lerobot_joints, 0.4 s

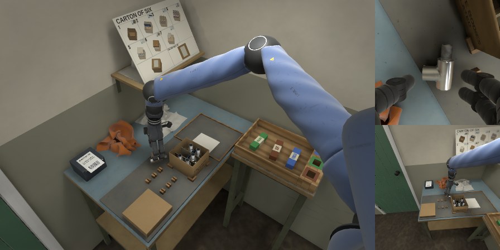R joints 100 24 -127 78 -55 18 -20, 913 -179 75, 1 9 -100, -97 24 2, 70, tips 0 -47 176, 15 46 178, -15 45 178. Torso joints 750. Base. Camera 147 194 988, 60 -45 -67, -60 -80 0
{"j1.pos": 100.3, "j2.pos": 24.3, "j3.pos": -126.5, "j4.pos": 77.8, "j5.pos": -55.2, "j6.pos": 18.1, "j7.pos": -19.9, "grip.pos": 46, "thumb_x.pos": 0.0, "thumb_y.pos": -46.9, "thumb_z.pos": 176.4, "index_x.pos": 15.2, "index_y.pos": 45.6, "index_z.pos": 178.0, "middle_x.pos": -15.2, "middle_y.pos": 45.5, "middle_z.pos": 178.1, "t1.pos": 750.3, "forward.pos": 0.0, "left.pos": 0.0, "turn_left.pos": 0.0}

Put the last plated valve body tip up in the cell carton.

{"j1.pos": 98.1, "j2.pos": 23.9, "j3.pos": -125.6, "j4.pos": 76.1, "j5.pos": -55.7, "j6.pos": 17.2, "j7.pos": -20.9, "grip.pos": 47, "thumb_x.pos": 0.0, "thumb_y.pos": -47.4, "thumb_z.pos": 176.4, "index_x.pos": 15.2, "index_y.pos": 46.3, "index_z.pos": 178.0, "middle_x.pos": -15.2, "middle_y.pos": 46.1, "middle_z.pos": 178.4, "t1.pos": 750.9, "forward.pos": 0.0, "left.pos": 0.0, "turn_left.pos": 0.0}
